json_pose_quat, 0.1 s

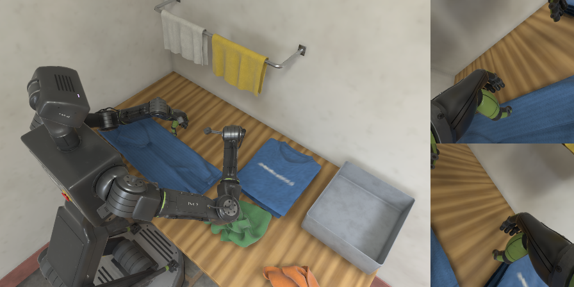R 585 -174 907, 6 2 -100, 88 48 6, 52, tips 15 15 124, 21 81 125, 4 82 126, -13 82 122, -28 84 109. L 486 62 906, -7 -1 -100, -99 -11 7, 49, tips 15 -15 124, 21 -79 125, 4 -79 125, -13 -80 122, -27 -82 110. Base. Camera -109 -690 1924, 48 43 -76, 66 -75 0
{"right": {"position": [0.585, -0.174, 0.907], "rotation": [0.018, 0.509, 0.860, 0.025], "gripper": 0.052, "thumb": [0.015, 0.015, 0.124], "index": [0.021, 0.081, 0.125], "middle": [0.004, 0.082, 0.126], "ring": [-0.013, 0.082, 0.122], "little": [-0.028, 0.084, 0.109]}, "left": {"position": [0.486, 0.062, 0.906], "rotation": [0.026, 0.744, -0.667, -0.024], "gripper": 0.049, "thumb": [0.015, -0.015, 0.124], "index": [0.021, -0.079, 0.125], "middle": [0.004, -0.079, 0.125], "ring": [-0.013, -0.080, 0.122], "little": [-0.027, -0.082, 0.110]}, "base": [0.000, 0.000, 0.000]}

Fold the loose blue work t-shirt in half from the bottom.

{"right": {"position": [0.607, -0.170, 0.903], "rotation": [0.016, 0.487, 0.873, 0.020], "gripper": 0.050, "thumb": [0.015, 0.014, 0.124], "index": [0.021, 0.079, 0.125], "middle": [0.004, 0.081, 0.126], "ring": [-0.013, 0.081, 0.122], "little": [-0.028, 0.083, 0.109]}, "left": {"position": [0.504, 0.033, 0.901], "rotation": [0.016, 0.750, -0.661, -0.016], "ring": [-0.013, -0.079, 0.122]}}
